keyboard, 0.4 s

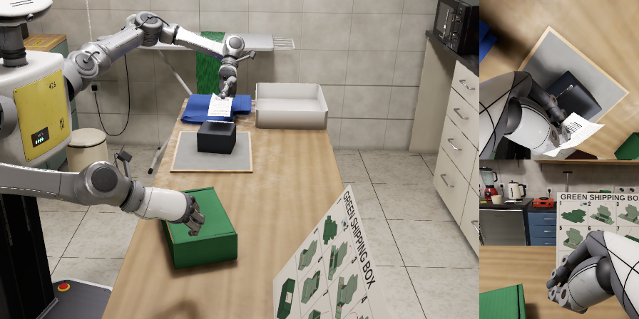R -100 626 969, 32 80 50, 93 -17 -33, 0, tips 18 45 134, 25 55 136, 6 54 135, -11 56 132. L -54 625 1770, -26 15 -95, -3 -99 -14, 0, tips 17 -44 134, 25 -55 135, 7 -56 135, -12 -52 131. Base. Camera 792, 0 44 90, 100 -1 0

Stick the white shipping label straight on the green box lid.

R> d1 f1 w9 i1 q6 thumb -1 1 0 index 0 -1 0 L> a11 r7 s73 q13 j1
